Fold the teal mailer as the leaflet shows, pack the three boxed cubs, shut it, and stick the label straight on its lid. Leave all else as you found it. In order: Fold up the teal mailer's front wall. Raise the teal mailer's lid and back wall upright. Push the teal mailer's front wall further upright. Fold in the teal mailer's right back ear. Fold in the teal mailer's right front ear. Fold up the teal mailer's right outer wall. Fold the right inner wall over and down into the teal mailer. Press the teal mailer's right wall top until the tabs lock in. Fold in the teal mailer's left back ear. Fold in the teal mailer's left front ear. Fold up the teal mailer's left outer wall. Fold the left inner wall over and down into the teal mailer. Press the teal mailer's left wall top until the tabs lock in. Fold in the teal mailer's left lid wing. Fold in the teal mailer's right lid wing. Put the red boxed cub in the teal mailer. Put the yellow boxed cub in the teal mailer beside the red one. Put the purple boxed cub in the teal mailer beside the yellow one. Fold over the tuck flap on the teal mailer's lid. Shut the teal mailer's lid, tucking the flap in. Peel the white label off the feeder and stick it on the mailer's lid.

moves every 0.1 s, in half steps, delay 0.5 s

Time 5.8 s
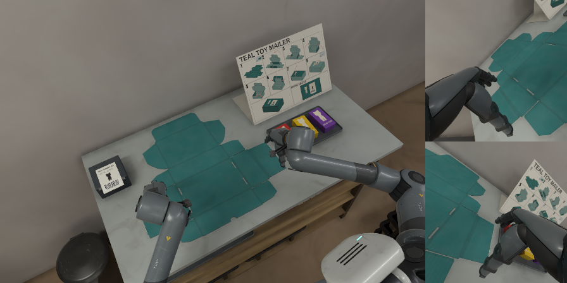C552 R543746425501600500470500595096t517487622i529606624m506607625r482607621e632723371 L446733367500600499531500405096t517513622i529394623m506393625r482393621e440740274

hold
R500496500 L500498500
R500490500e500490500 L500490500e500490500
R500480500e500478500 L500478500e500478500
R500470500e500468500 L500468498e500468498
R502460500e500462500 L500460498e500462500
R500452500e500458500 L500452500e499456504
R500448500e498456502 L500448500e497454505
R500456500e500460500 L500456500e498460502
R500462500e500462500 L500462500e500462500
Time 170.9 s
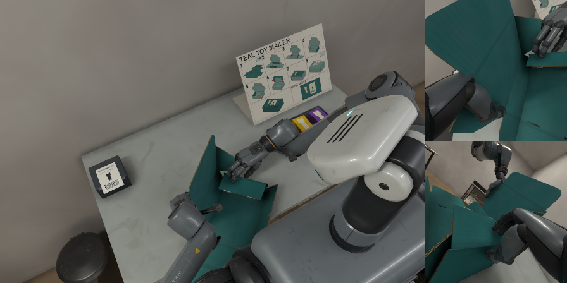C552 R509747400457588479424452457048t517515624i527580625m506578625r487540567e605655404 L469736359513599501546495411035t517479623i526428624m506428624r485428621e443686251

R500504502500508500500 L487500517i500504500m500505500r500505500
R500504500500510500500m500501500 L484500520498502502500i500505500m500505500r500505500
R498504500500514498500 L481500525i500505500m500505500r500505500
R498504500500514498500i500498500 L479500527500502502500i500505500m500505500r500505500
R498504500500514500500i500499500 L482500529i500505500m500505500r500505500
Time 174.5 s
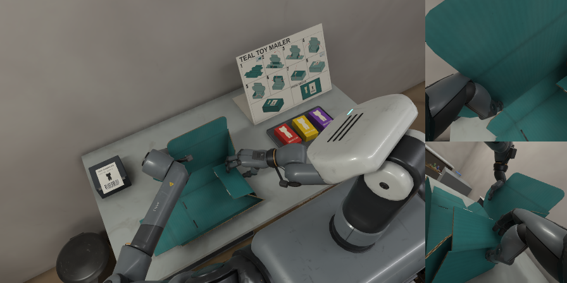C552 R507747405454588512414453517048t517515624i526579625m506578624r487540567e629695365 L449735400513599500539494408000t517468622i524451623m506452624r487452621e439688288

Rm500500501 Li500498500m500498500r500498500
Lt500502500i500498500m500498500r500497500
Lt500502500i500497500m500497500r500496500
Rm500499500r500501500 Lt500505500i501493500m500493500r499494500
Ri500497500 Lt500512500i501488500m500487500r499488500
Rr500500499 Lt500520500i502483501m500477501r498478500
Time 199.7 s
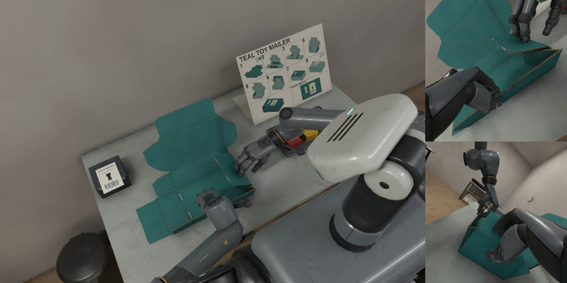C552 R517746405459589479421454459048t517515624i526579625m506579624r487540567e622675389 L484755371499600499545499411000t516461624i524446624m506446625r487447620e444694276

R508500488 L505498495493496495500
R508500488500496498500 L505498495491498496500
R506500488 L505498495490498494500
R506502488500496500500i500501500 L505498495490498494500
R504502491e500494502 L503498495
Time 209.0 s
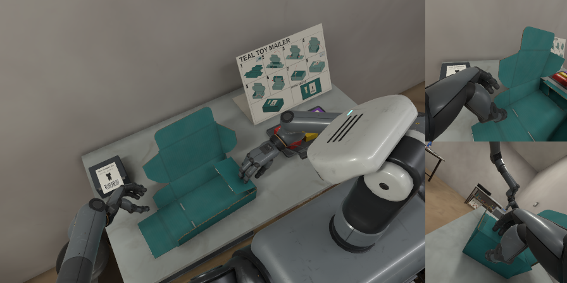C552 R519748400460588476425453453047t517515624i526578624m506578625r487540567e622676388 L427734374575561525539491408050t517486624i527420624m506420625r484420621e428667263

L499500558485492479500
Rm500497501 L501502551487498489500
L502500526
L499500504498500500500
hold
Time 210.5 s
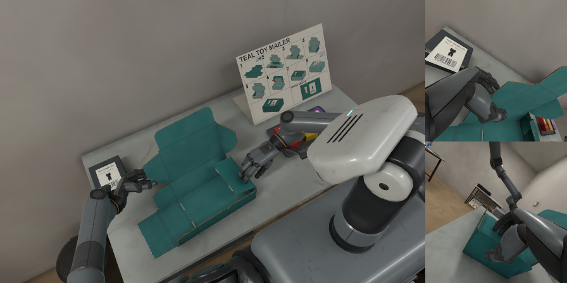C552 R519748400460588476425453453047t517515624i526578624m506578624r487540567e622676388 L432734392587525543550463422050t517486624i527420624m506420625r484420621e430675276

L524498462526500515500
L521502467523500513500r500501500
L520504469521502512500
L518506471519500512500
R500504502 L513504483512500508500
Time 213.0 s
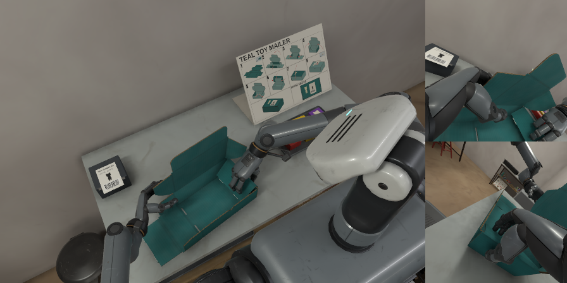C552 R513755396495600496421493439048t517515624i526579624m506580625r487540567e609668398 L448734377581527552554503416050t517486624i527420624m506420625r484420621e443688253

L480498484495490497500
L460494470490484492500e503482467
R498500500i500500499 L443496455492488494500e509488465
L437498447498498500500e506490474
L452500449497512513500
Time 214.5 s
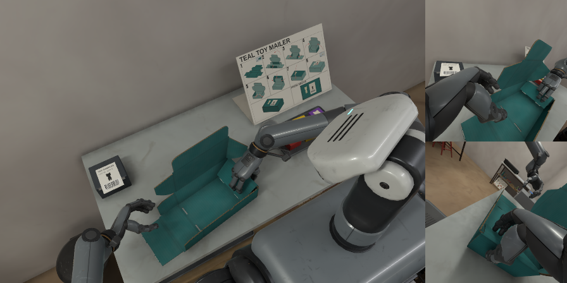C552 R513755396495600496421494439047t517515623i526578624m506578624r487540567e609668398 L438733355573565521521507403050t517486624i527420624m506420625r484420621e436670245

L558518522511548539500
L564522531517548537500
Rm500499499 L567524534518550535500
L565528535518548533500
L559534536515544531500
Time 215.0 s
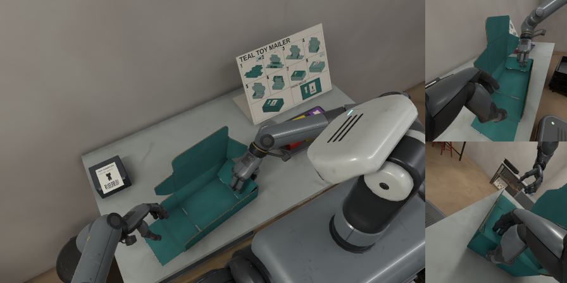C552 R513755396495600496421494439048t516515623i526578624m506579625r487540567e609668399 L447734350542590493476504403050t517486624i527420624m506420625r484419621e431660248

L551546538512534524500
L543560537509522514500
Rt500501501 L535572537506516507500
L531574536503512503500
L523566528502508502500
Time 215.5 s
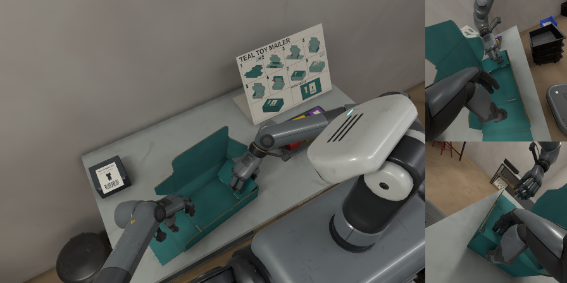C552 R513755396495600496421494439048t516515623i526578624m506579624r487540567e609668399 L461741358510599495438503422050t517486624i527420624m506420625r484419621e430668257

Ri500501501 L516556517502504502500
L508546508502502502500
Rt501501499m500498500 L502536502
L497526497
Lm500499500
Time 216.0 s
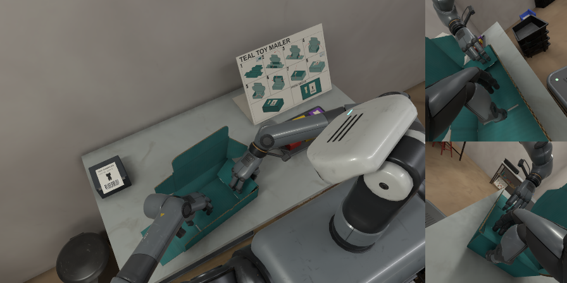C552 R513755396495600496421494439048t516515624i526578624m506579624r487540567e609668398 L472761368500600500423500436050t517486624i527420624m506420625r484419621e436685272

Ri500499500
R499502504i500499499 Lt498497500
R499504504502500498500t500500501i500496499 L497526495i500500501
R496508509515500495500i499494499m500500501
R491514514529500493500 Lt498496499m500498500
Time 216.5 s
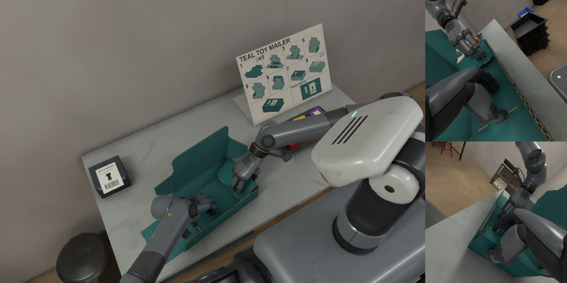C552 R514755396495600496421494439048t517515623i526579625m506578624r487540567e609668398 L473765370498600501423499436052t518488624i527420624m506421624r484419621e438688275

R494518512533500493500t500506499i500498500m500497499 Lm500499500
R499522504531498491500t500507499r500500498 Lt498495500
R500522502528498490500t500508499i500498500m500496499 Lm500501500
R501522504524498488500i500497500m500497500r500500497 Lt497494500
R501516504518498490500t500504500m500497500
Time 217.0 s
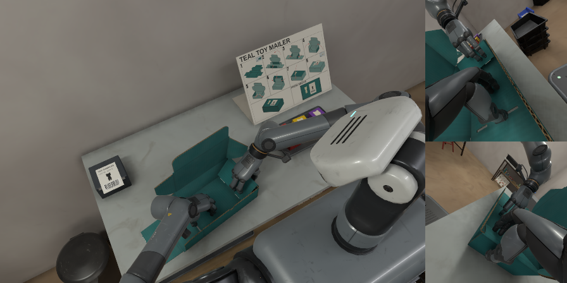C552 R513756398498600507421503439046t517515624i526576624m506578625r487540567e608666399 L473765370499600501423500436052t518489624i526421625m506420625r484419621e438688275

R499512506512498491500t500504500i500497500m500497500 Li500499500
R499506506i500497500m500497500 Lt497494500
R502502508498500502500t500504499i500496500m500497500 L497526497t497494500
R504500509495500505500t500505499i500495500m500497500r500501499 Lt497494500
R504498509493500506500t500505499m500497499 Lt497493500
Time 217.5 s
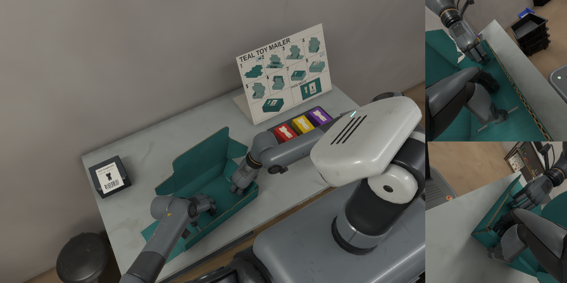C552 R514761398506595530423523440035t517522623i526574624m506574624r487540564e607668399 L473765370499600501423500436052t518488623i527421625m506420625r484419621e438688275

R502496508494500508500i500494499 Lt496493500
R502496508494500508500t500504500m500497500r500500499
R504496509494500508500t500505499i500494499m500497500 Lt496493500i500500501
R505498511494500508500t501507499m500497500 Lt496493500
R504498509495502505500t501507498i499493499m500495499
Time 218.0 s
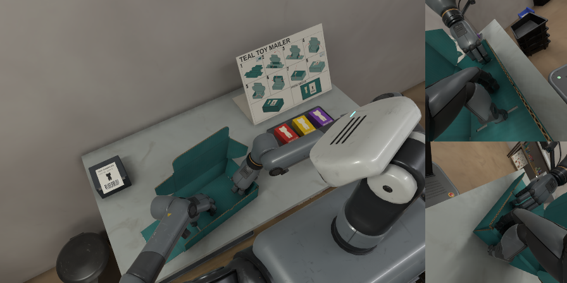C552 R515761399506595531424524440027t517528622i526572625m506570624r487541563e607669399 L473765370499600501423500436052t517488623i527420624m506420624r484419621e438688275

R504498509495502505500t501508498i499493499m500495499r500500499 Lt496493500
R502500510495500505500t500509497i499492498m500494498
R502500508497500503500t500510498i499491498m500493498r500500499
Rt500510497i499490497m500492497 Lt496493499
Rt501511497i499489498m500491497r500500499
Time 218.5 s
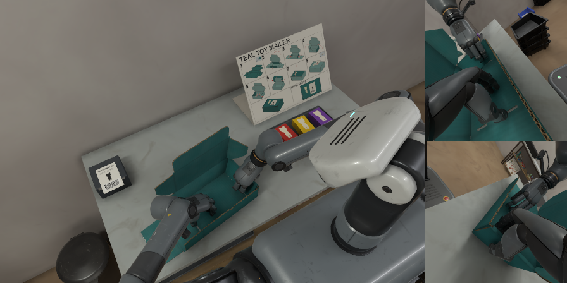C552 R515760400499596526422515439021t517530623i526569625m506567624r487542562e610667399 L473765370499600501423500436051t517487624i527420625m506420624r484419621e438688275

R500500508498500500500t501512496i499488497
Rt501513496m500490497r500500499 Li500501500
Rt501515495m500490496r500500499
Rt501516495i499488497m500489496
R499500506 Lt496492499
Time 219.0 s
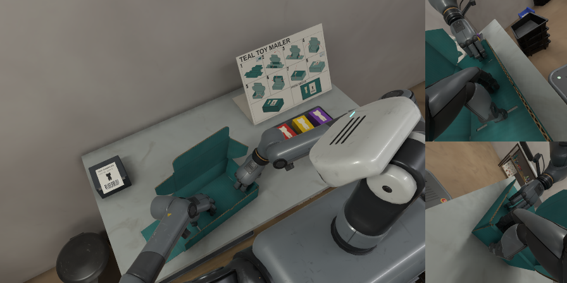C552 R516759400496597524422512439019t517532622i525568625m506566624r487542561e611666399 L473765370499600501423500436051t517487624i527420625m506420624r484419621e438688275

Rt501517494i499487497m500489496r500500499
Rt502519493i499487496m500488495
Rt502520493i499487496r500500499 L497526497
R497496507497500503500t502521492i499487496m500488495 Lt495492500i500502500
Rt502522491i499487496r500500499
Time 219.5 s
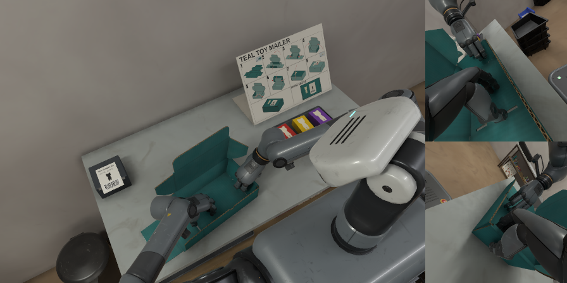C552 R516759400495597523422511439016t517533622i525566625m506564624r487542559e612666399 L473765370499600501423500436051t517487624i527419625m506420624r484419621e438688275

R497496505498502502500t502523491i499487496m500488495
Rt502524490i499487496
hold
Lt497492499
Li500503500
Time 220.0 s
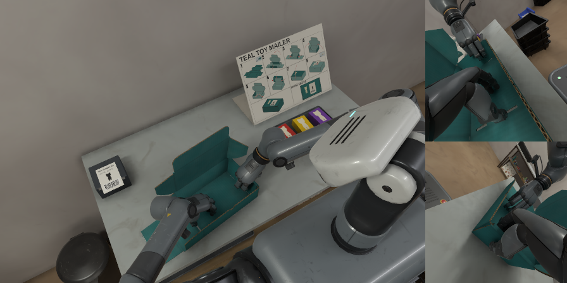C552 R516759400495597522422510438011t517535622i525563624m506561623r487542558e612665399 L473765370499600501423500436051t516487624i527419625m506420624r484419621e438688275

hold
Lt497491499
hold
R497498505498500502500
R497498505497500505500 Lt498491499
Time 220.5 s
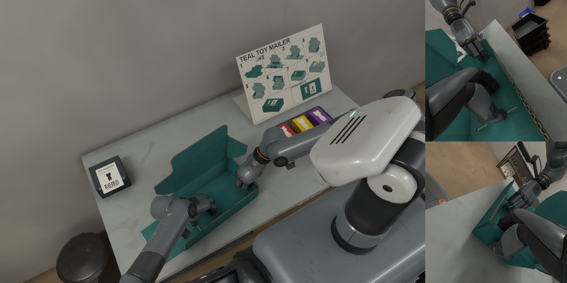C552 R516759400494597522421509439010t517535622i525562624m506560623r486543557e612665398 L473765370499600501423500436051t516487624i527419625m506420624r484419621e438688275

R497496505495500505500
hold
hold
Lt498490499i500504501m500499500
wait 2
R498496502497500503500
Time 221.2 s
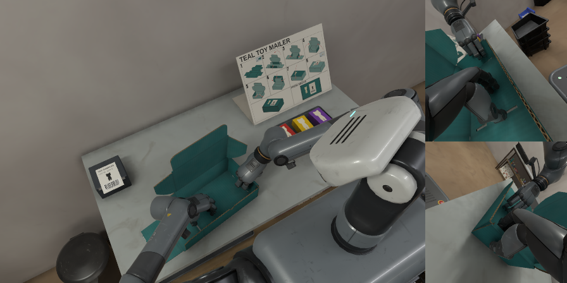C552 R516758400492597521422506438009t517535622i525561624m506560623r486543557e613665398 L473765370499600502423500436051t516487624i527419624m506420624r484419621e438688274

R498494502
R499496504497502503500 Lt499490499m500501500
Li500504500
hold
Li500505500
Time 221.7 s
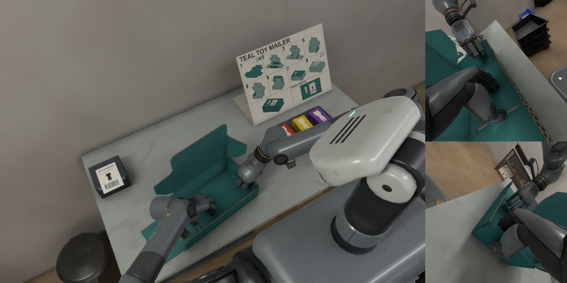C552 R516758400491598520422506438009t517535622i525561624m506560623r486543557e613665398 L473765370500600502423501436051t516487623i527420625m506419624r484419621e438688274

Rt502525490i499490497m500490495r500500499
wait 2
Lt500490499
Li499506499
hold
R497496503497500503500 Li499506500
R498494502
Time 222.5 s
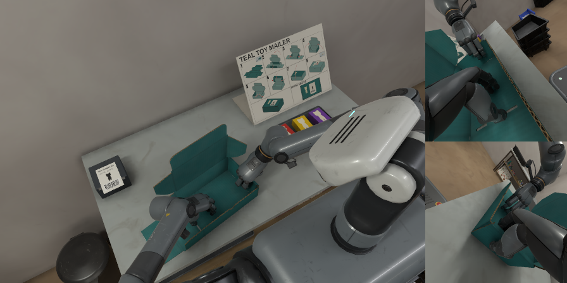C552 R516758400490598519421504439009t517535623i525561625m506560623r486543556e613664398 L473765370500600502423501436051t516487623i527419625m506420624r484419621e438688274

R498496502497500503500 Lt500489500
Lm500499501
Li499507500m500499500
L496528493
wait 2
Rt501513495i500495498m500495497 Lt501489499
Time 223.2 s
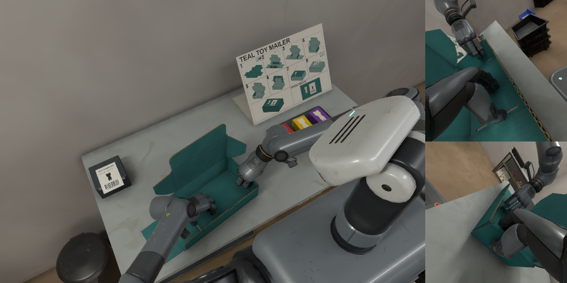C552 R516757400488598517421502438009t517535623i525560625m506560623r486543556e614664398 L473765370500600502423501436051t516487624i527419625m506420624r484419621e438688274

R496500501t500499500i500499500m500499500 Li499508500
R496504501502500498500i500501500m500501500
R496508501505500493500t500499500i500502500m500502500e489498505
R494514499509500486500t500500499i500503500m500503500 Lt501490499
R492520500514500480500t500499499i500503500m500503500
R492524500519500475500t500496500i500504500m500504501r500499504
R492524502519500475500t500495501r500499505 Lt501491499i500505500
R497518503513500483500r500499505
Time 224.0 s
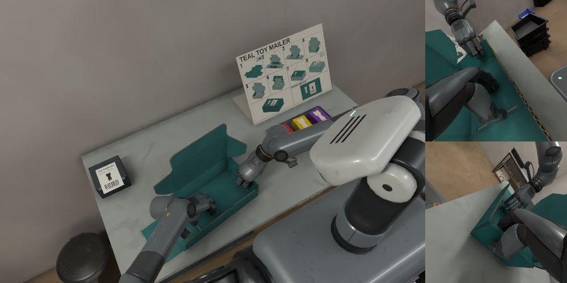C552 R516758401489598518421502438012t517532623i525561625m506560623r486543556e614664398 L473765370499600502423500436049t516486624i526421625m506419624r484419621e438688275

Ri500501500m500501500r500498508 Li500504500
Rt501500500m500501500r500499505
Rr500499504 L499526494t501492499
Rt500501500
Rt500501500 L499526494i500503500
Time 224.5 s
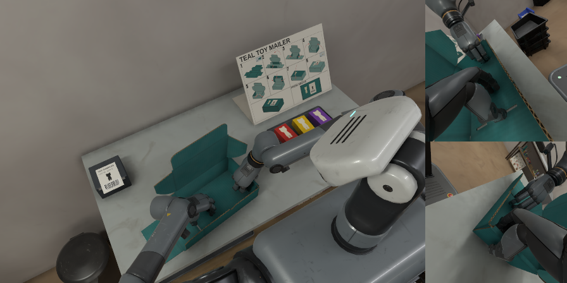C552 R515762400508594533425527440022t516527623i525566625m506565624r487542560e605668399 L473765370499600502423500436049t517485623i526421625m506419624r484419621e438688275

hold
R497504505 Lt501492500i500502500
hold
hold
hold
Rt500505500i500495500m500496500 Li500501500
